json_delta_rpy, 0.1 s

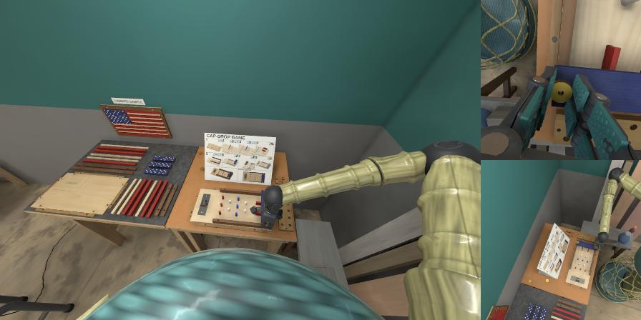R 462 -62 928, 0 0 -100, 99 -14 0, 22. Base. Camera 130 13 1685, 69 11 -72, 16 -99 0

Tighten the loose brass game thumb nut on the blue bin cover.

{"arm": {"position": {"x": -0.7, "y": -0.3, "z": -0.2}, "rotation": {"roll": -0.1, "pitch": 0.1, "yaw": -11.5}, "grip": 0.00}}
